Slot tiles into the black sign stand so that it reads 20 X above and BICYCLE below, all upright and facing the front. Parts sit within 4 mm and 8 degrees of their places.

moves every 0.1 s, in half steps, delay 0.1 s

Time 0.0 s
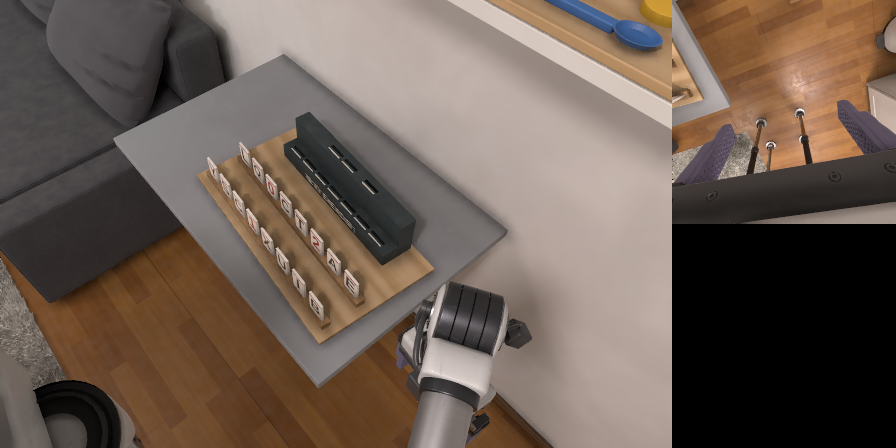C554 R531683302499600500554500416110e494639223

hold
B500501500
B500504500
B500507500
B500511500
B499515500
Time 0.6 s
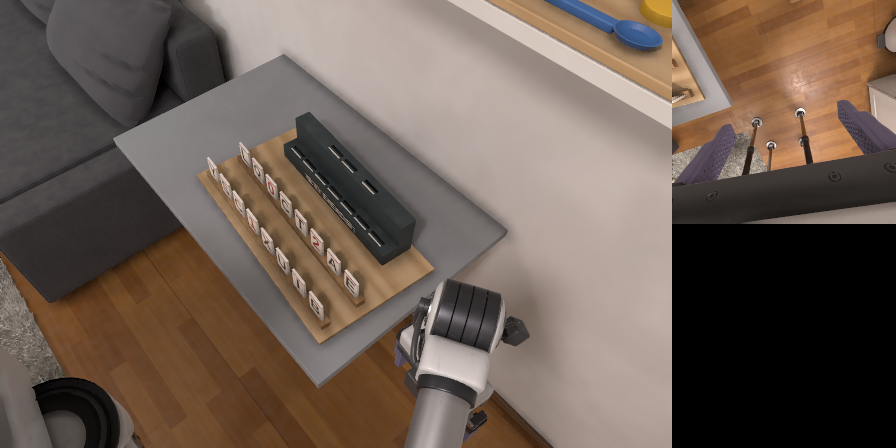C554 R531683304499600500554500416110e493639224

B499518500
B499521499
B500524499
B499527500
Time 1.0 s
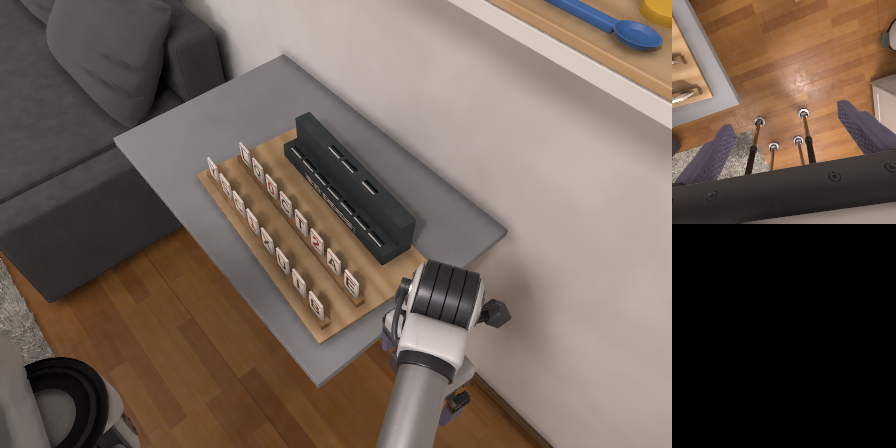C554 R526683310499600500554501416110e488639230

B499530500
B499533499
B499536499
B499537500
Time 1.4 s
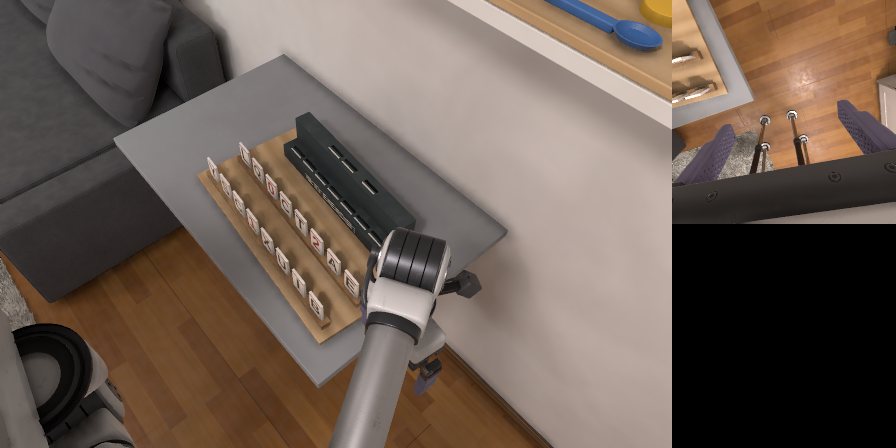C554 R519683320499600500554501416110e481639240

B499539500
B499541499
B499542499
B499543499
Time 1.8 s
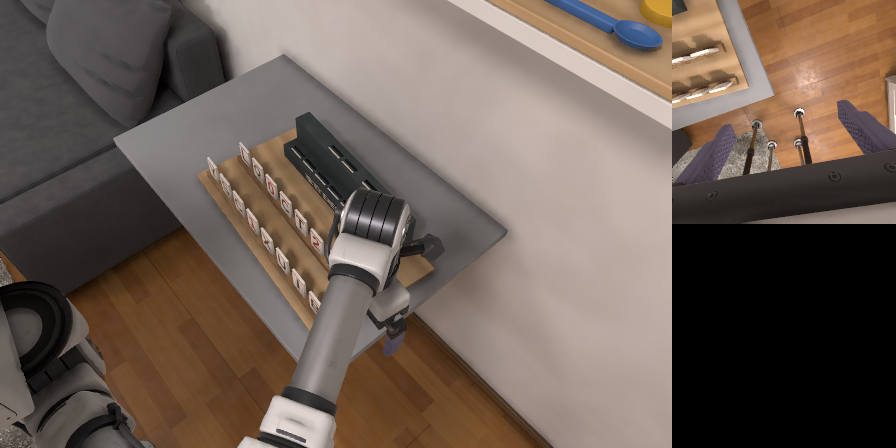C554 R509683334499600500554501416110e471639254

B498544499
B498544499
B499544500
B499544500
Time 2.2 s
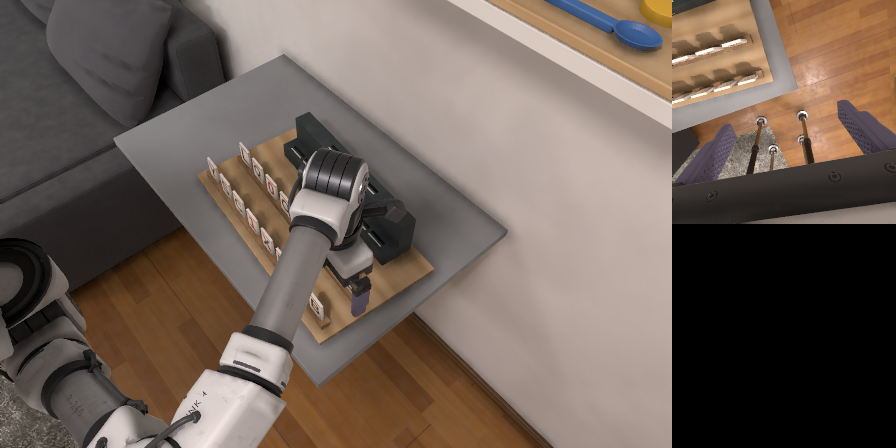C554 R498683349499600500554500416110e460639270

B499544499
B498543499
B498542499
B499541499
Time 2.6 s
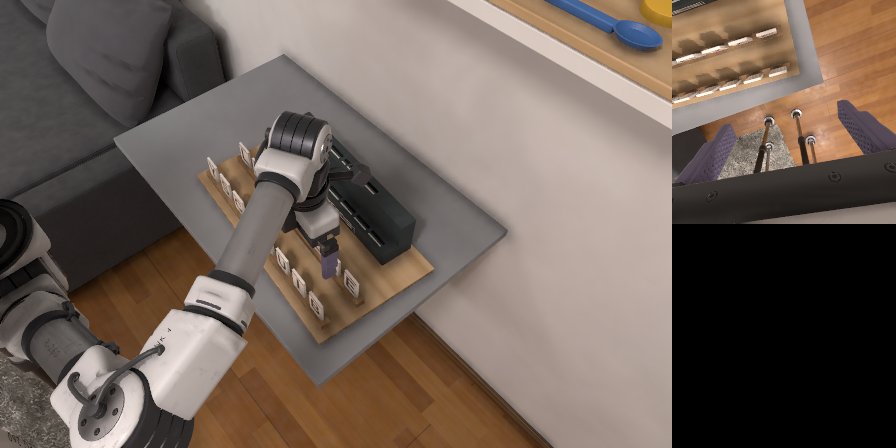C554 R488683365499600500554500416110e449639286

B499539499
B499537500
B499535500
B499533500
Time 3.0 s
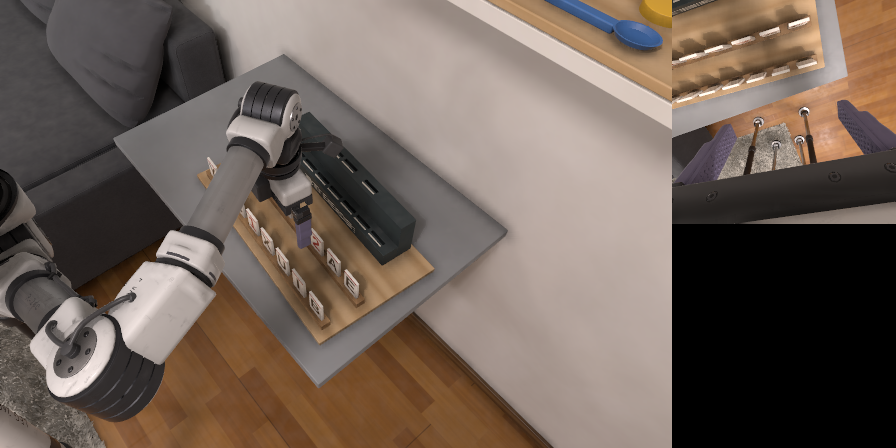C554 R478683379499600500553500415110e439639300

B499530499
B499527499
B499524500
B500521500
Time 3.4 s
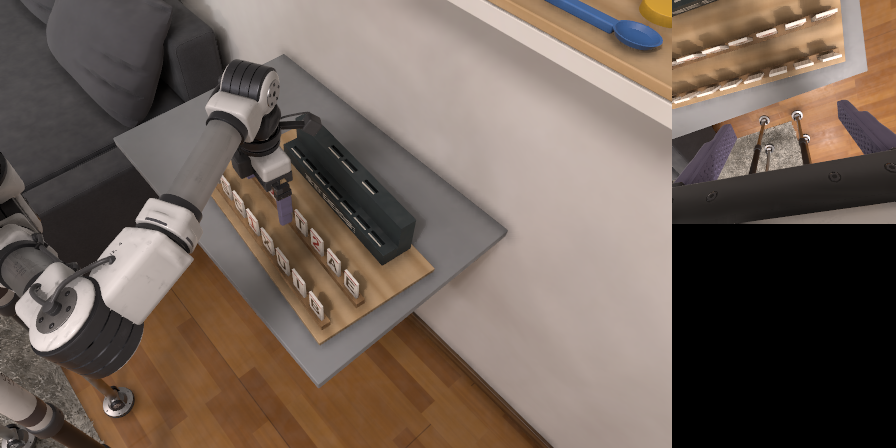C554 R471683390499600500553500415110e432639310

B500518500
B500515500
B499511500
B499507499
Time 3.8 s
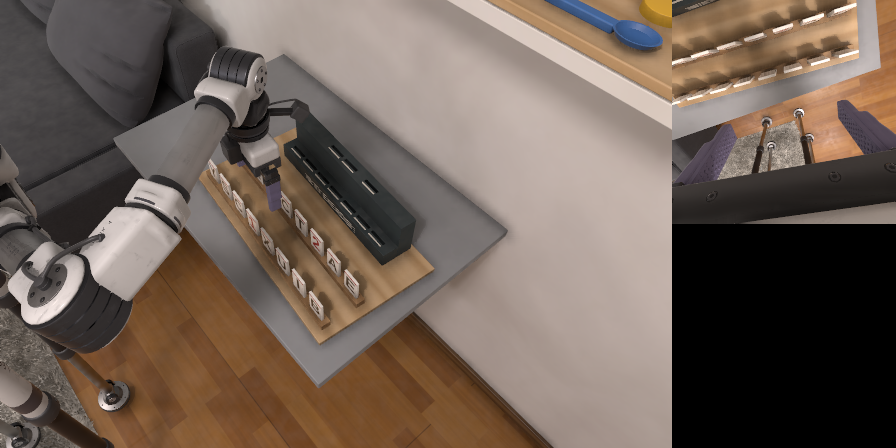C554 R466683397499600500553500415110e427639317

B500504499
hold
hold
hold
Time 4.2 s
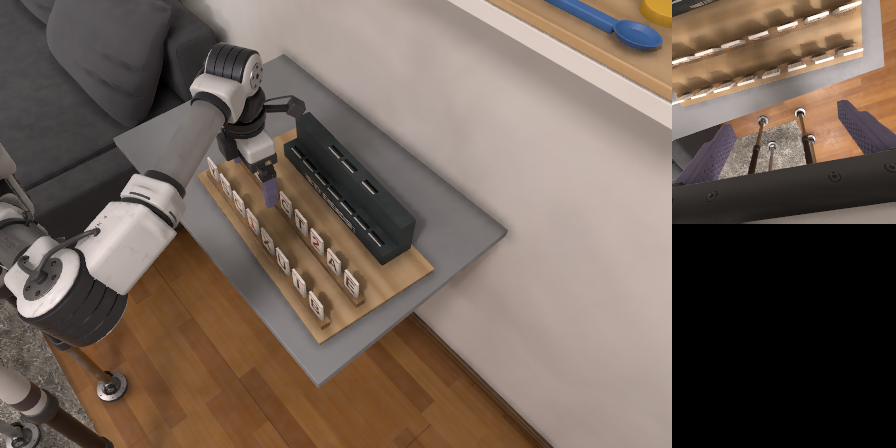C554 R465683398499600500553500415110e426639319

R501502498500502500460
R515514494500508500460
R527526488500518500460
R534530486500528500460
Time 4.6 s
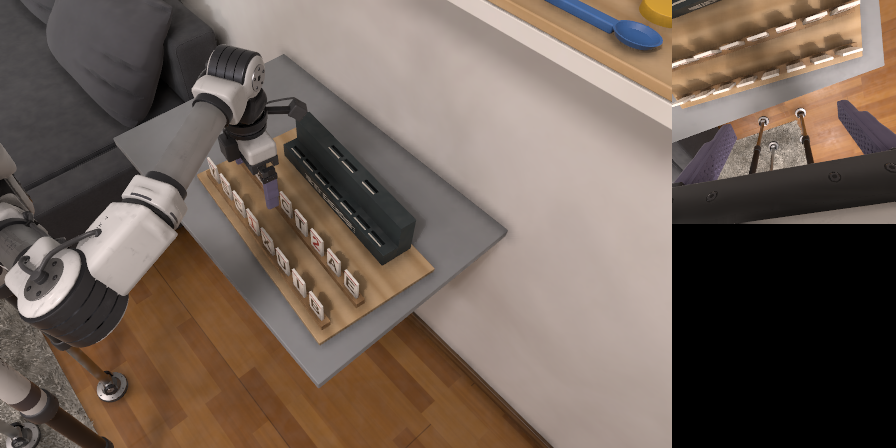C554 R466684397499600500551500414108e426640319

R534530483500532500460
R534530483500534500460
R535532485501536498460
R534532486501536498462
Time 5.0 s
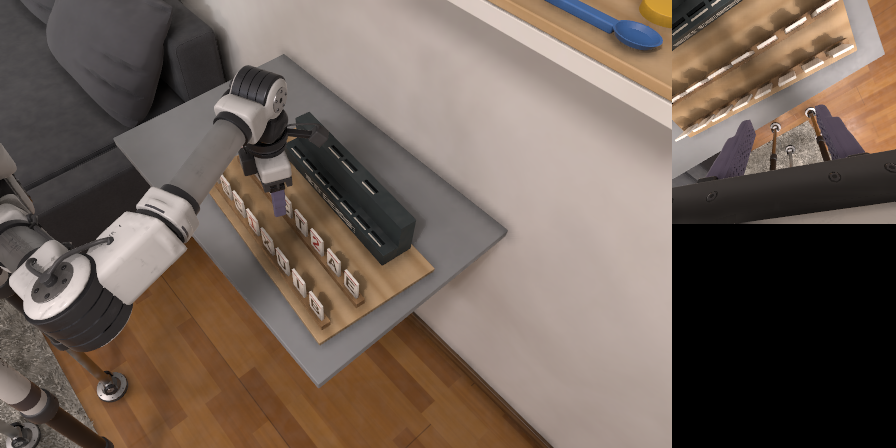C554 R474691394499600500530500405059e427642318

R534530486498534499500
R532530485498534499500
R532532485500536500500
R534532486501536498500
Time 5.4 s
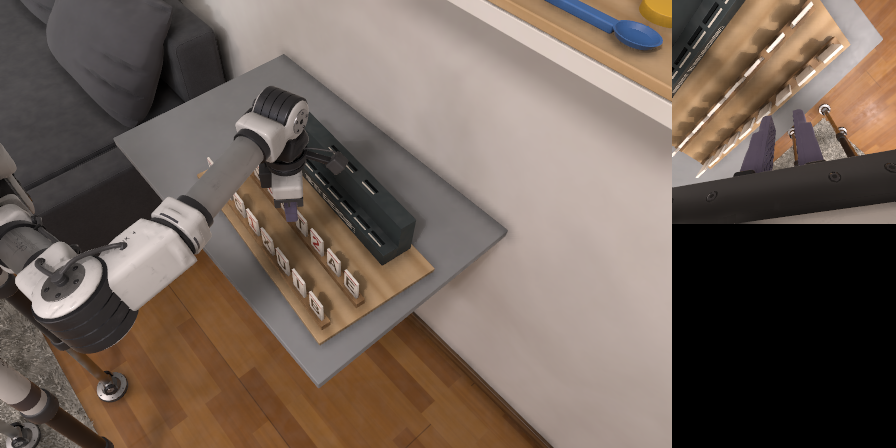C554 R481698391499600500503500400021e428644319

R534530486501534498500
R535530485500534500500
R532530485500534500500
R532532485500536500500
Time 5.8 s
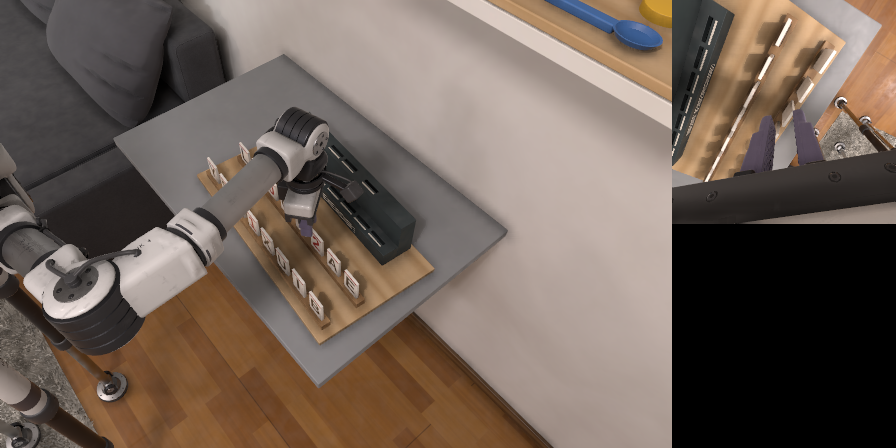C554 R488705388499600500477500403021e430647320

R532532485500536500500
R534530486500534497500
R534532486500534497500
R532532485500536500500
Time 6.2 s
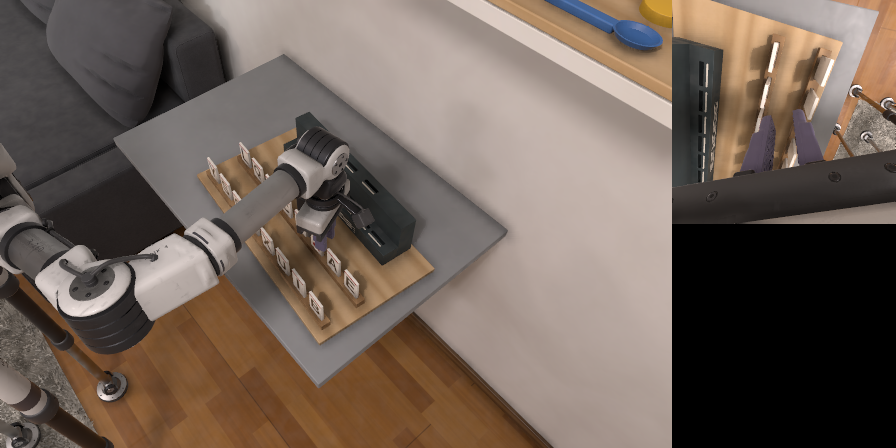C554 R496712384499600500452500413021e432650321

R532532485500536500500
R531532487501534498500
R531534487501534498500
R527538488500528500500
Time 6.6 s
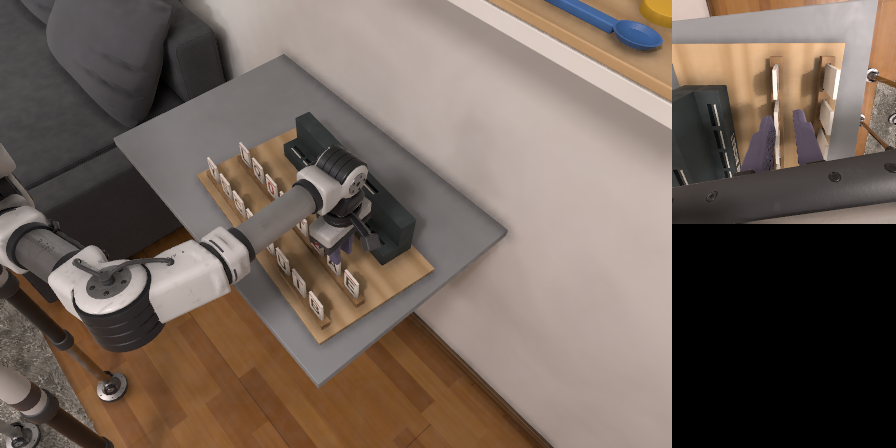C554 R503719381500600500430500429021e434653323

R520538491500522500500
R512532494498514499500
R505524497498508499500
R500514500
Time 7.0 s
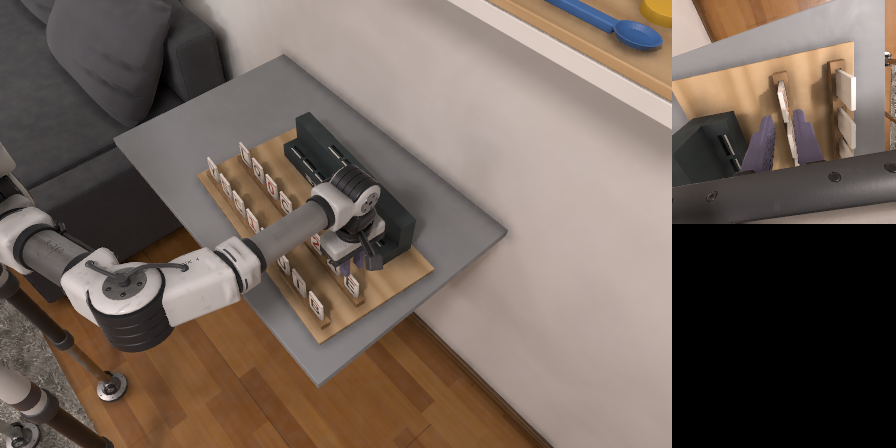C554 R507727379500600500419500442021e436657325

R500508500
hold
hold
hold
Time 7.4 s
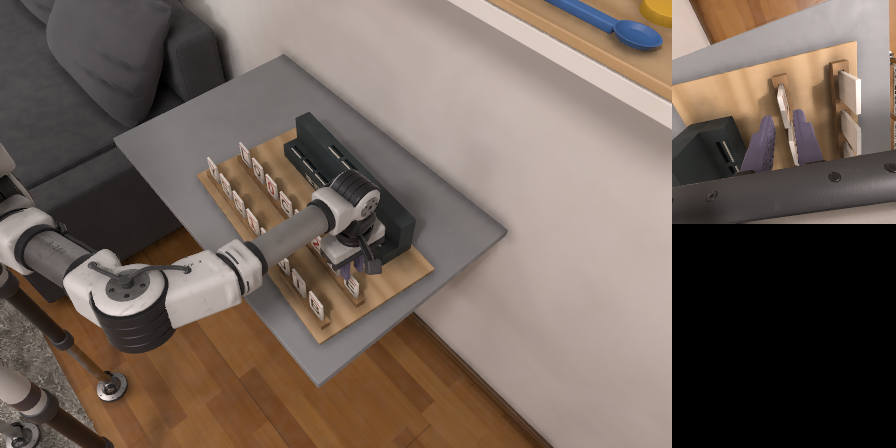C554 R507729379500600500418500443021e437658325

R500516500
R499532502502500501500
R500538503
R500534500
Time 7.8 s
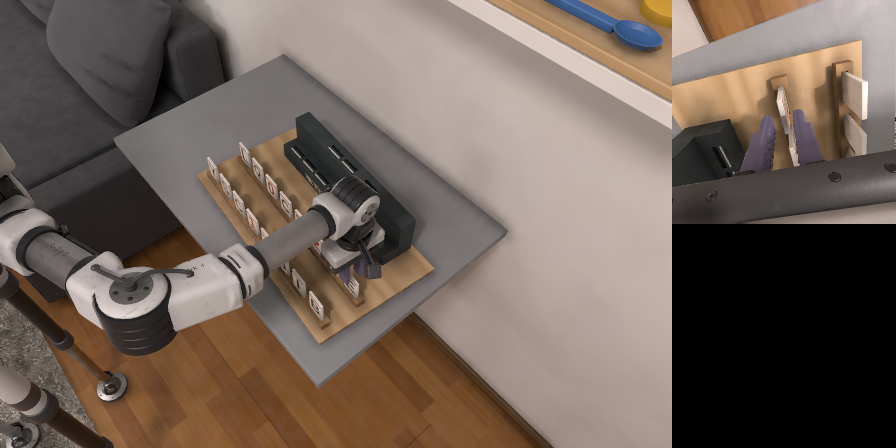C554 R507733379499600500418500443021e437660325

R500520500
hold
hold
R500500500500500500479
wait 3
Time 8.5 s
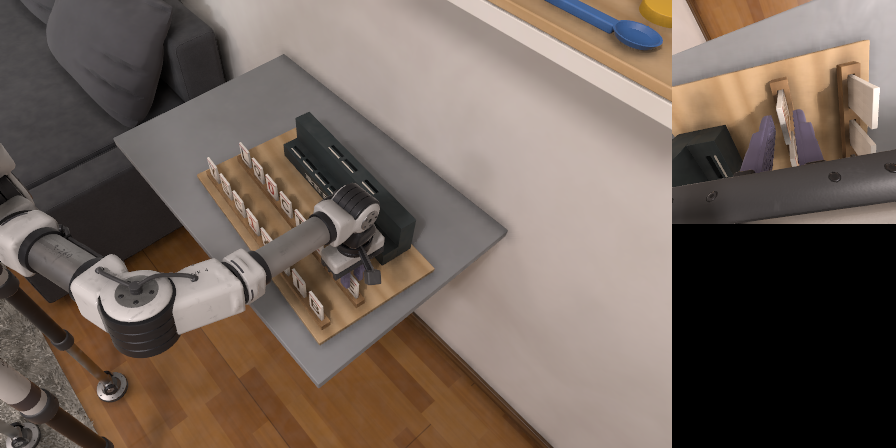C554 R507737379499600500418500443021e437662325

hold
hold
hold
hold
R500496500
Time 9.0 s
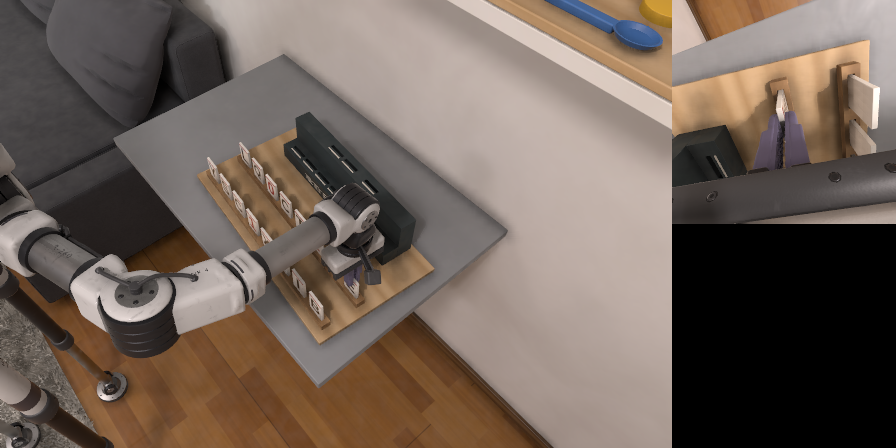C554 R507737379499600500418500443005e437662325

R500480500
R499460502
R502442507
R509432515
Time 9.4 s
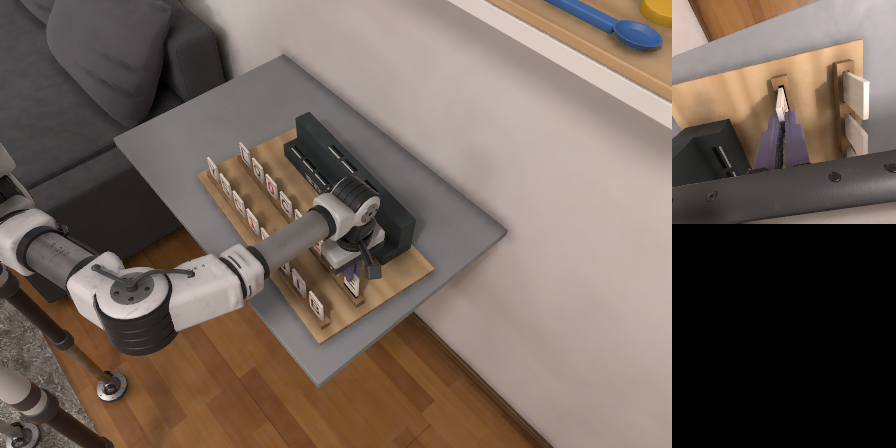C554 R507731380500600500418500443005e437660325

R517438534
R526452551
R533474562
R535492569
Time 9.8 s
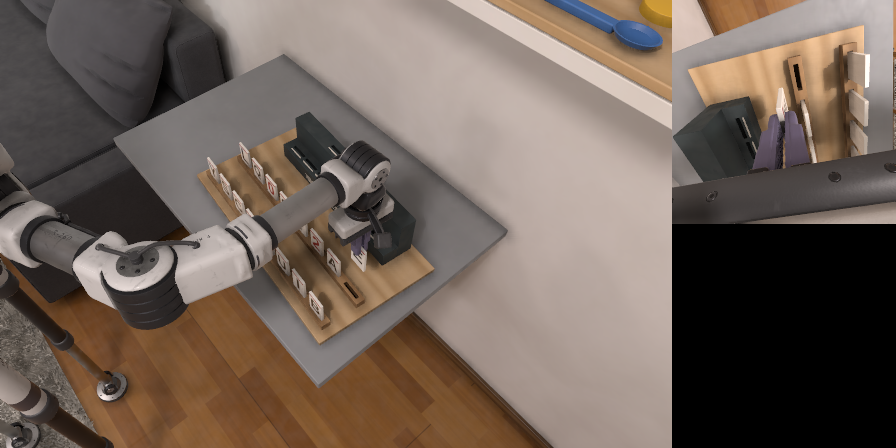C554 R512719388499600500418499443005e440654331

R536506570
R536512570
R533516562
R526520551
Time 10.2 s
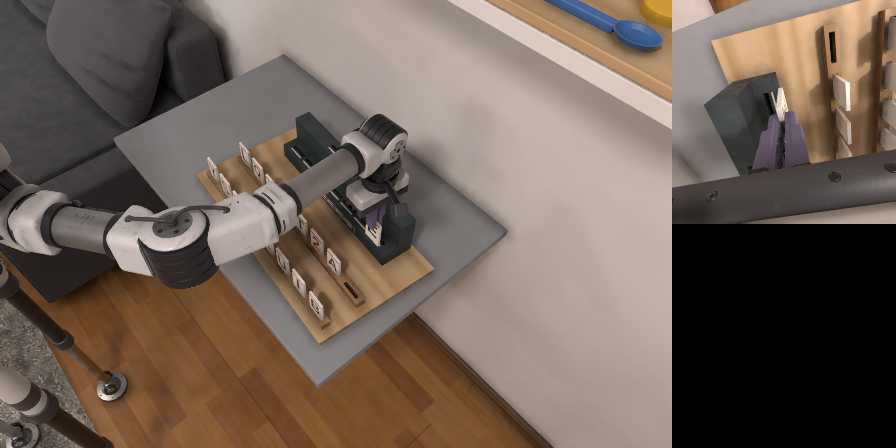C554 R520720403499600500418499443005e448656347

R516522528
R505520509
R500514500
R498508499
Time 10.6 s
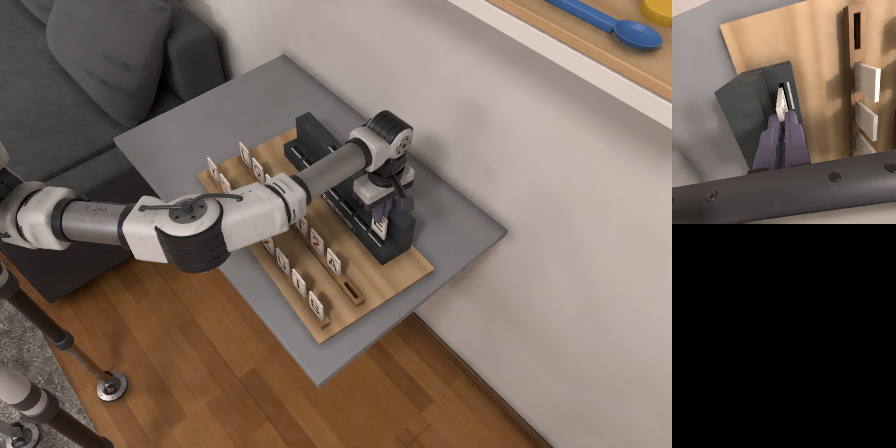C554 R522725408499600500418499443005e450659355

R500504500
hold
hold
hold
R501506498
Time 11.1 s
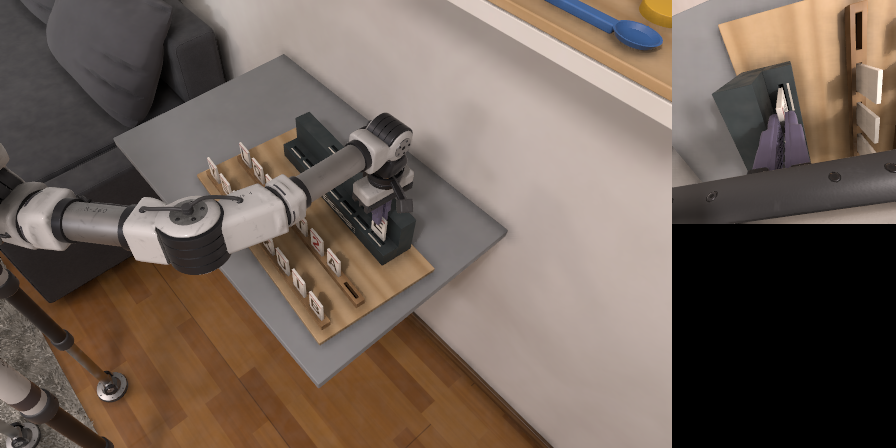C554 R522725408499600500418500443005e450660355

R501514498
R501520498
R500520500
R500520500
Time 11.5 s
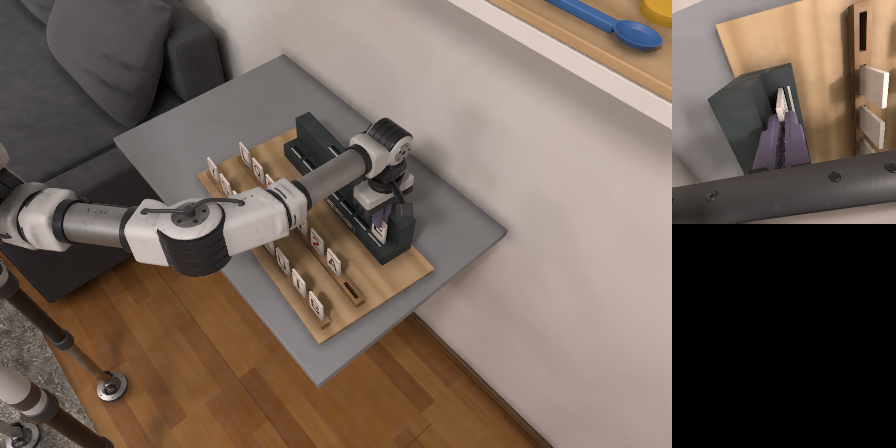C554 R523729408499600500418500443005e451661355

R500520500
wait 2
R500502500
hold
R500502500499500502510
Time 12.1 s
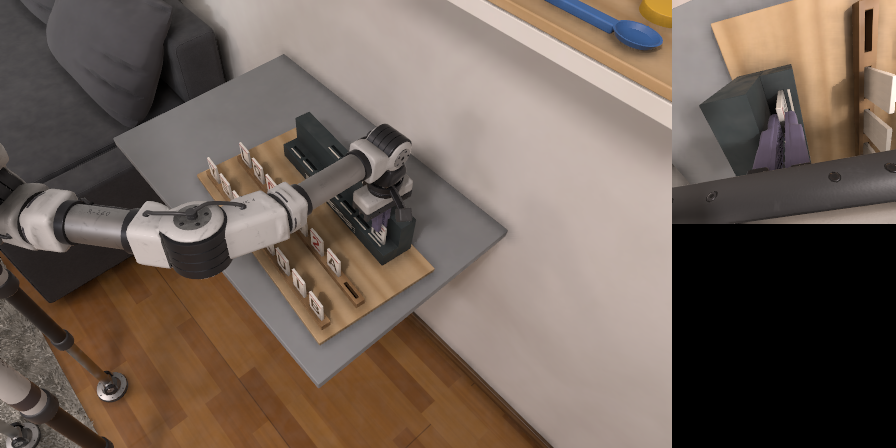C554 R523732408499600500418500443005e451663355

R500502500499500502507
hold
hold
hold
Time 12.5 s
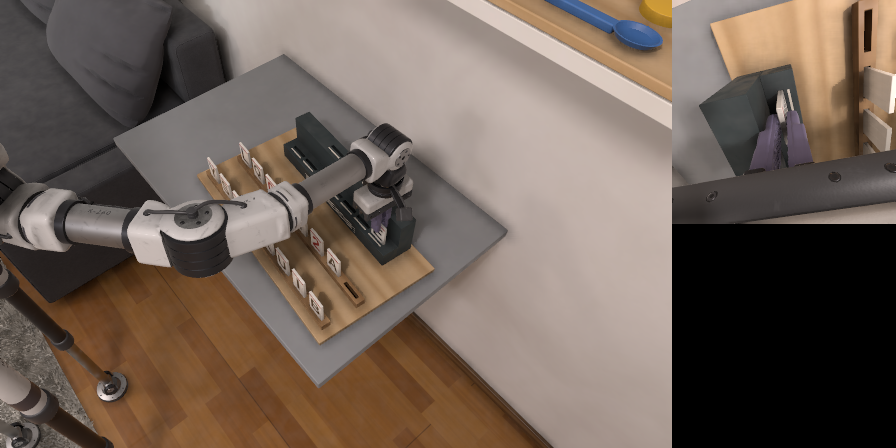C554 R522732408499600500418499443012e451663355

hold
R500494500
R500476500
R499452502500500500509
R493430505
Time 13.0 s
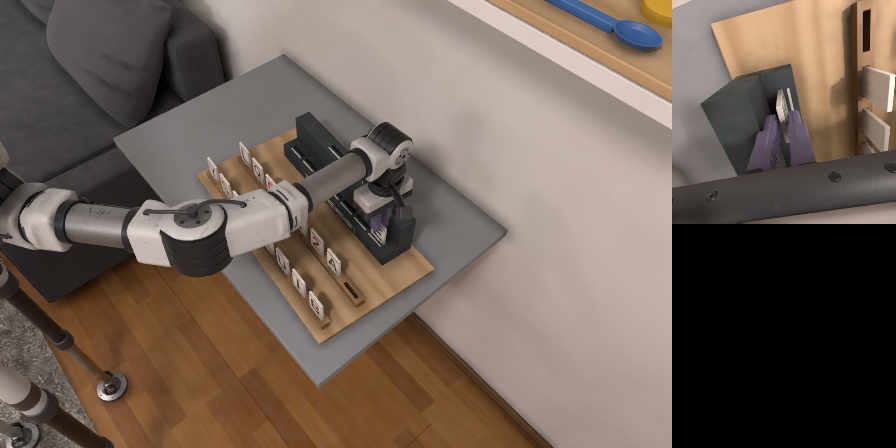C554 R523730408499600500418499443012e451662355

R484420510
R461438530
R437468550
R423494561500500500500
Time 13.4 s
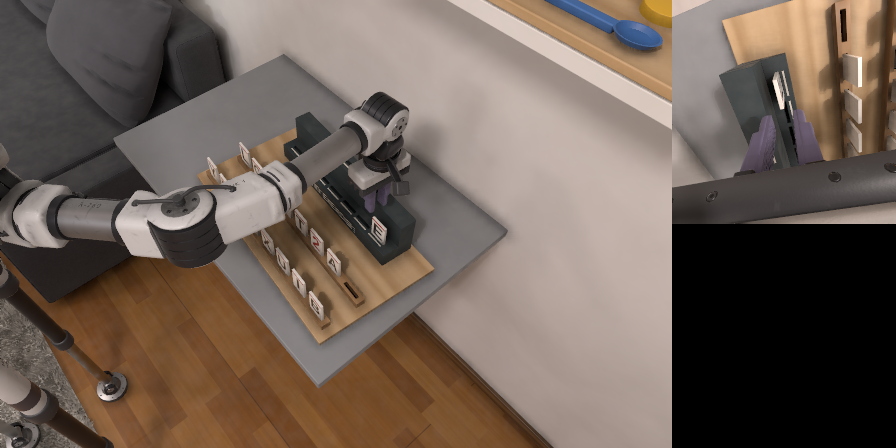C554 R518715411499600500418499443021e449654354

R419510563
R418516565
R416516566
R418516565
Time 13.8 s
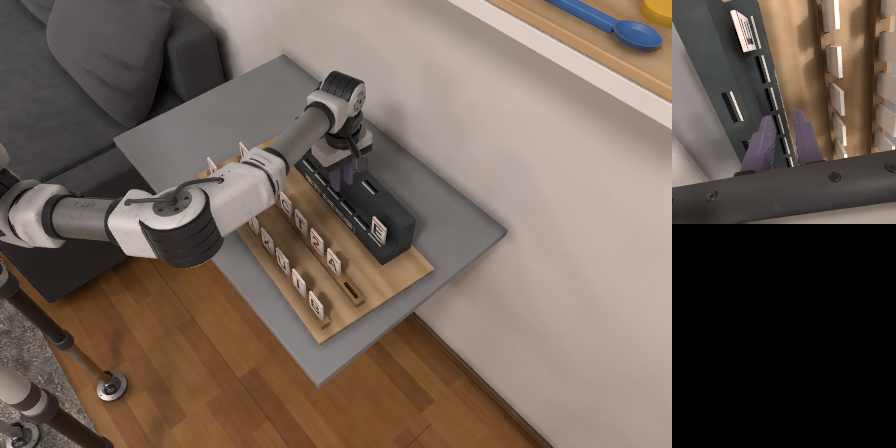C554 R501716425500600500418499443021e449652353

R418516565
R418518565
R418516565
R418516565
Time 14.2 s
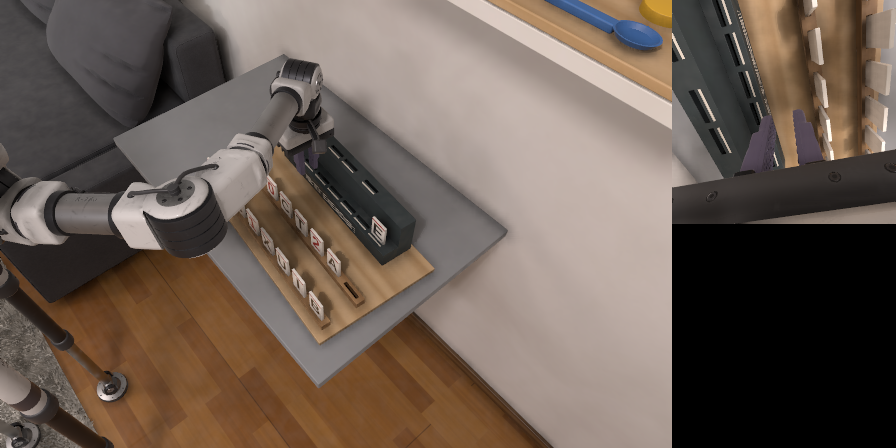C554 R483719439499600499418499443021e449651357

R418516565
R418516565
R418516565
R420516562
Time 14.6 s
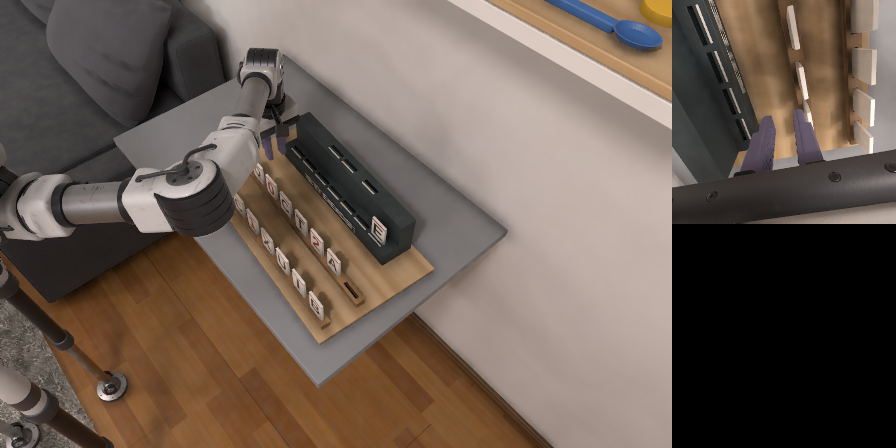C554 R465723453499600499418499443021e451651366

R427514557
R439516548
R454520538
R475522521
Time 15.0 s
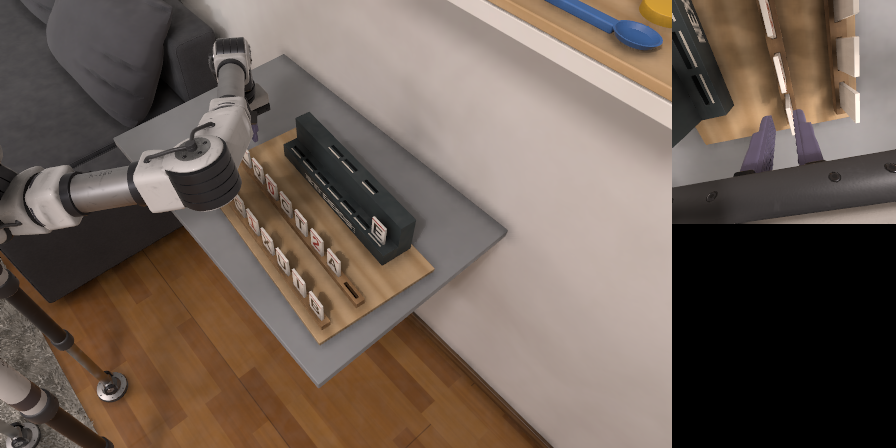C554 R449726466499600499418499443021e452652378

R492522507
R498516499
R501508498
hold
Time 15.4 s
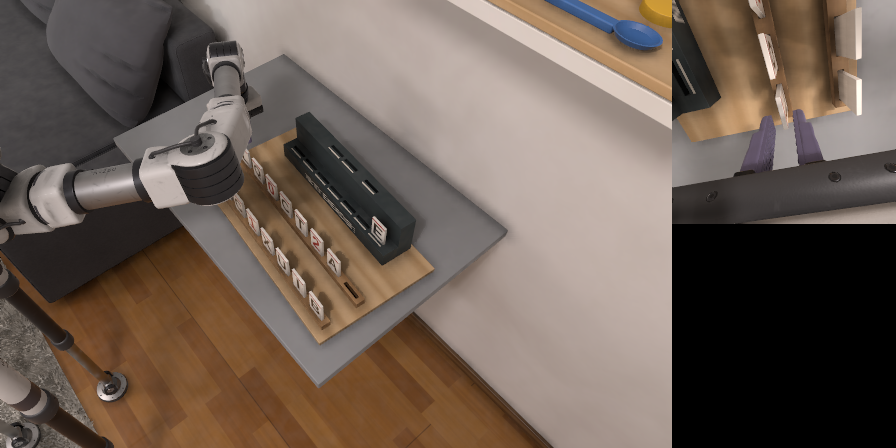C554 R446730468499600499418499443021e452654381

hold
R500500500
hold
R500502500
R502516501
R502528501
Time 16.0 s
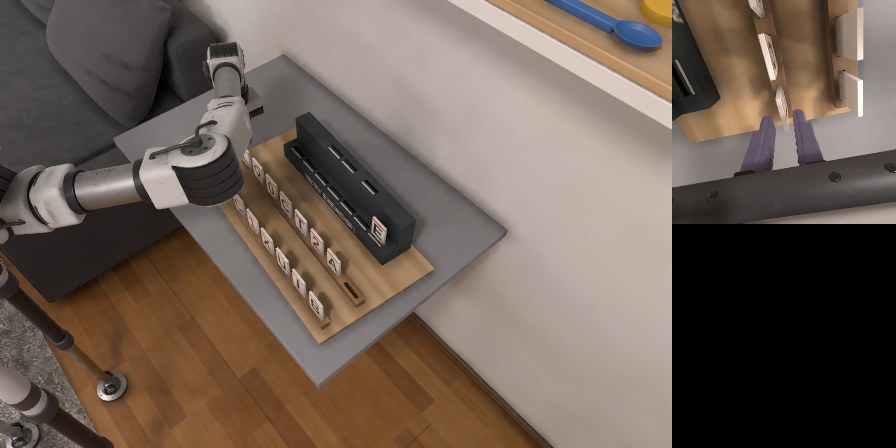C554 R446731468499600499418499443021e452654381

R502528501
R500522500
R500512500
R500504500
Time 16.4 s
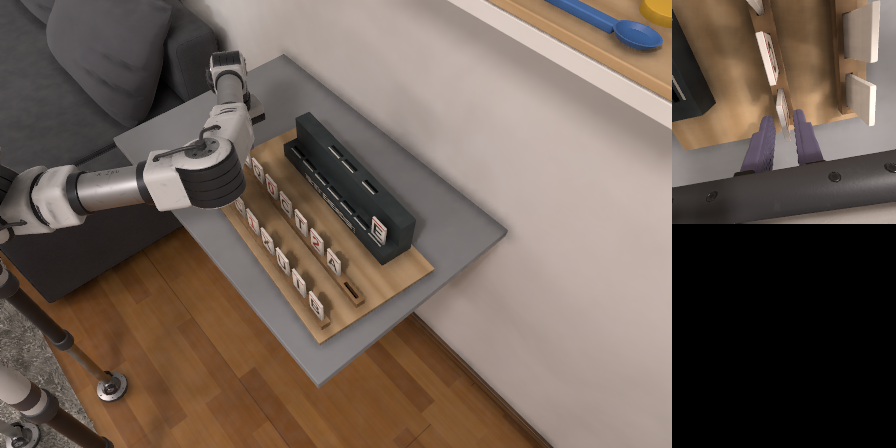C554 R446736468499600499418499443021e453657382

hold
R500500500500500500479
hold
hold
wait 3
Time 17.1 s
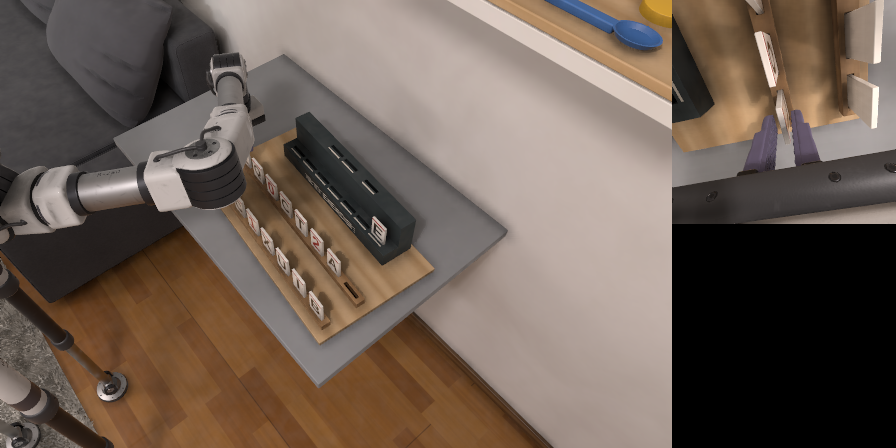C554 R446737468499600499418499443010e453657382

hold
hold
R500490500
R500470500
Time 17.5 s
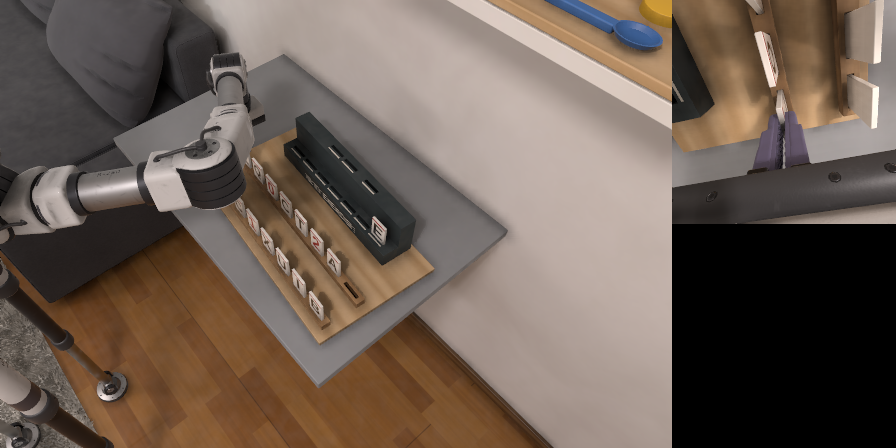C554 R446737468499600499418499443005e453657382

R501448498
R502428497
R512418492
R525418482
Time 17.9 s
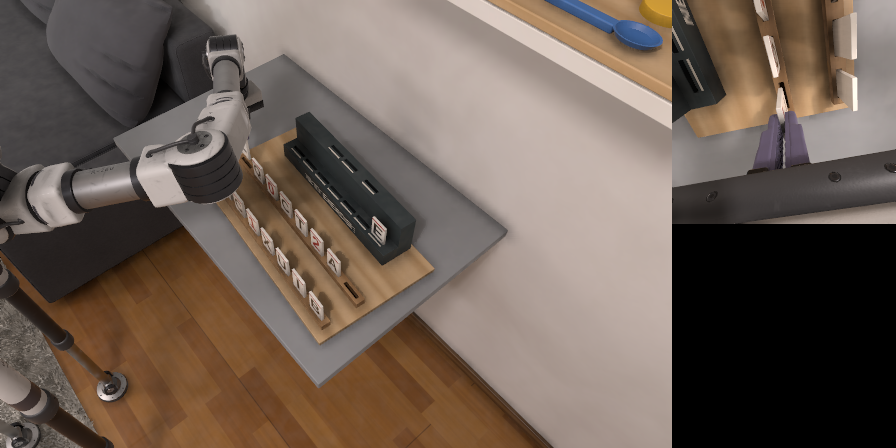C554 R447724468499600500418499443005e452652380

R542438470
R562474455
R574502446
R578510444
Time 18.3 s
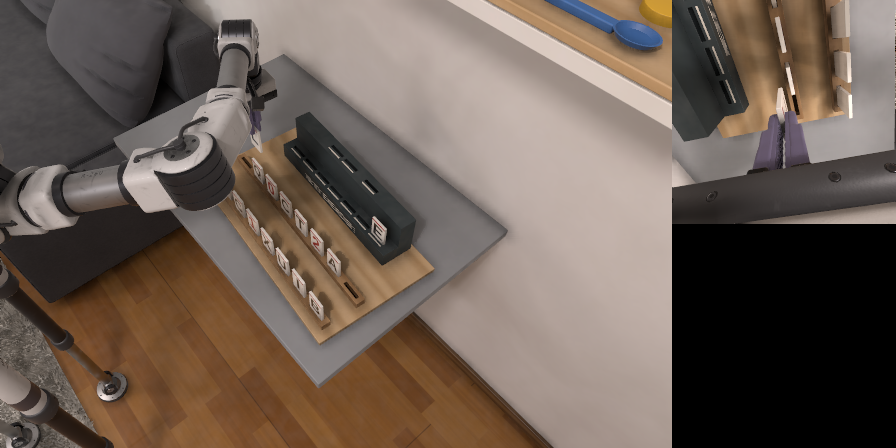C554 R458714460499600499418499443005e451646373

R579510443
R579512443
R578512444
R579510446
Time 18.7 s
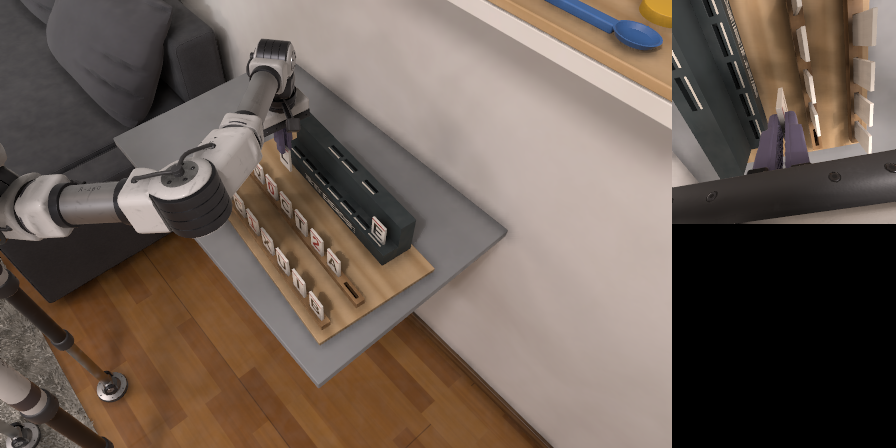C554 R475716448499600500418499443005e450649363

R578510444
R578510444
R579510443
R578510444
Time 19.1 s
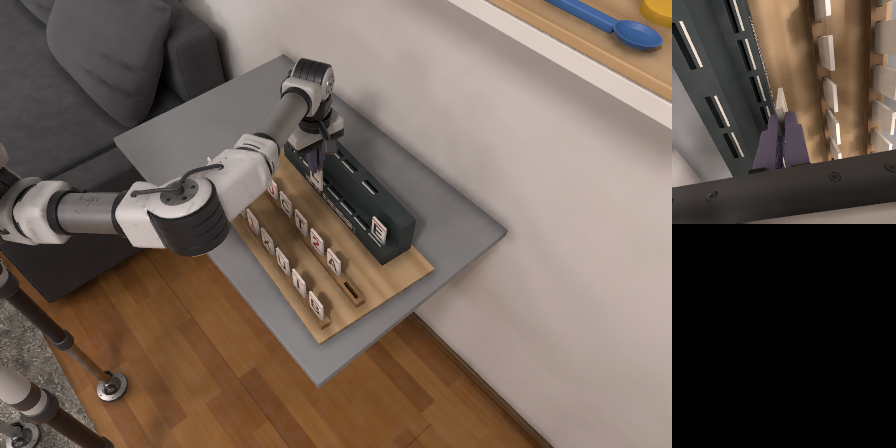C554 R492719435499600500418499443005e450652357

R578512444
R578512444
R570512451
R557516461
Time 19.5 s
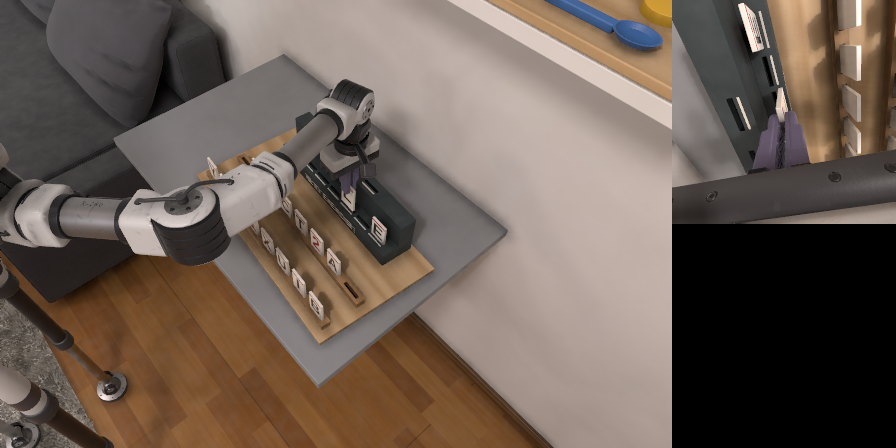C554 R509721423499600500418499443005e450656356

R537520473
R516522490
R504518498
R499510502
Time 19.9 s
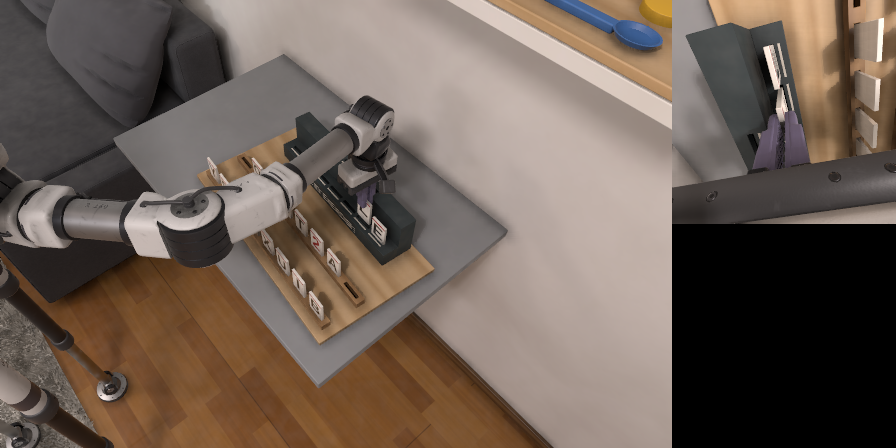C554 R515726419499600500418499443005e451659357

R499504502
hold
R500500500
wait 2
R500504500
R500508500
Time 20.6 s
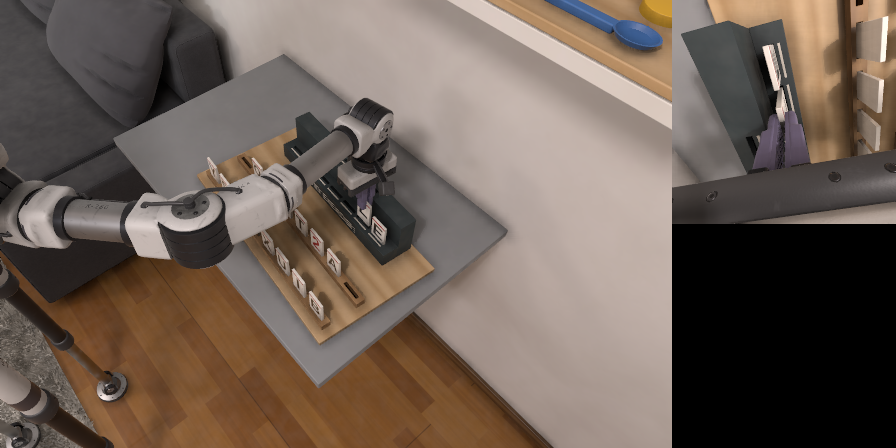C554 R515726419499600500418499443005e451660357

R500514500
R500518500
R500520500
R500518500
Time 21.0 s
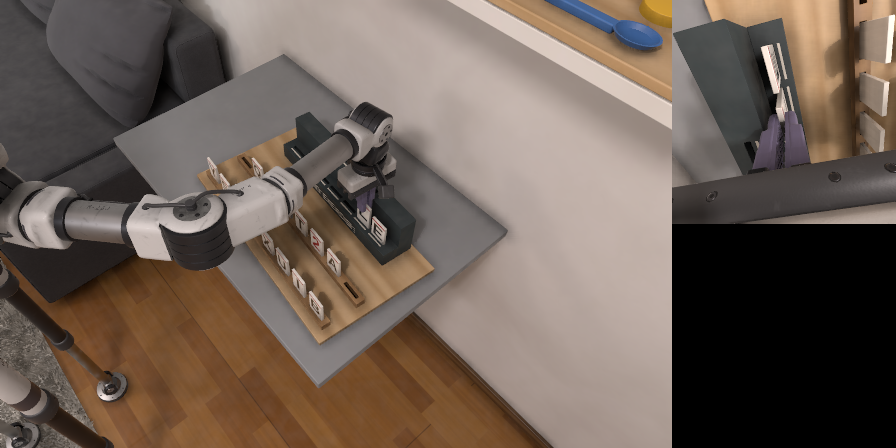C554 R515729419499600500418499443005e451661357

R500512500
hold
hold
R500502500500502500510
R500502500500502500507
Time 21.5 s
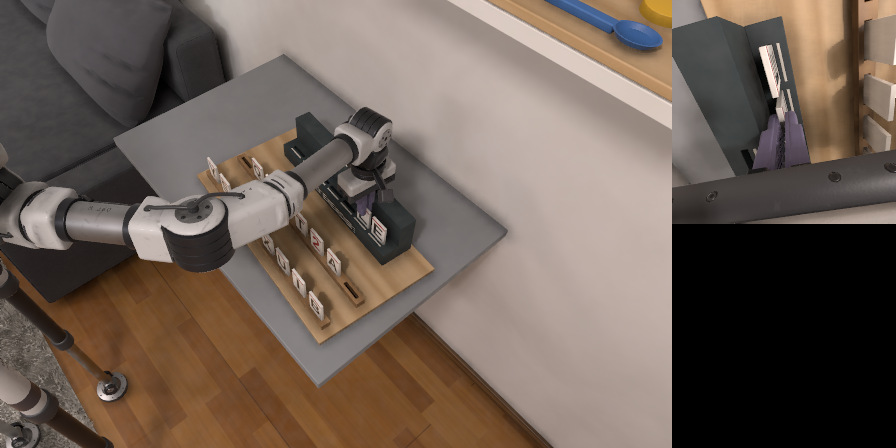C554 R515732419499600500418499443005e451662357

hold
hold
R500488500
R500464500
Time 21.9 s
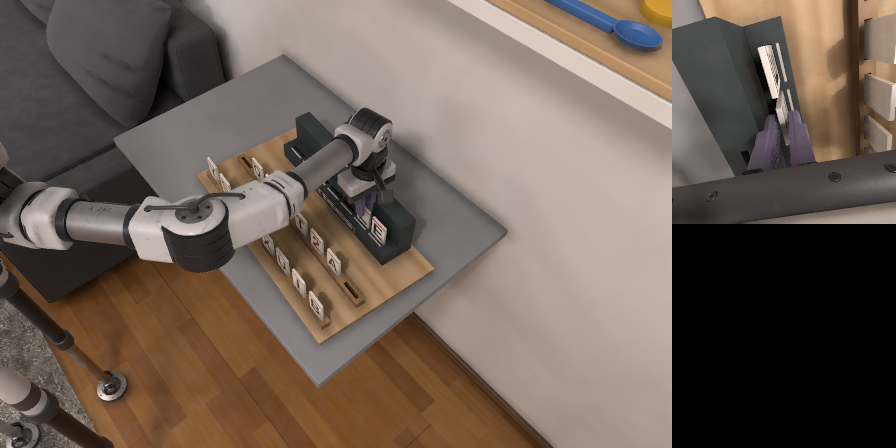C554 R515732419499600500417499444012e451662357

R493444502500500500509
R482432503
R463444508
R441476517
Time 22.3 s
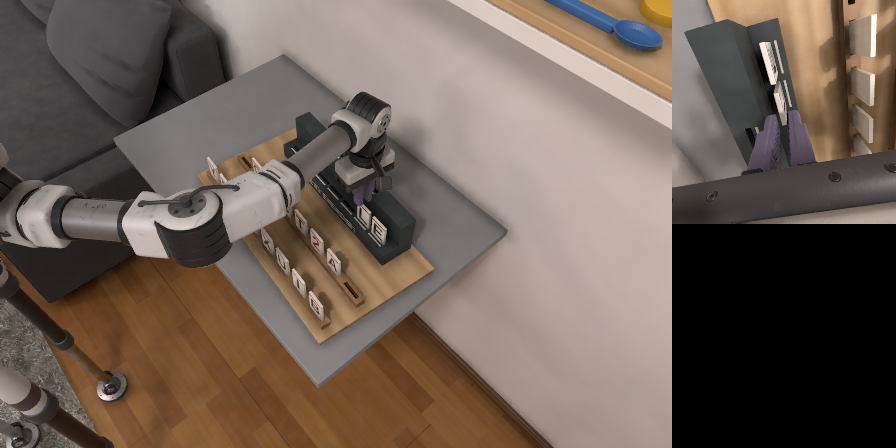C554 R513721419499600500417499444012e450657356

R427504521
R423516520
R423518520
R423520520
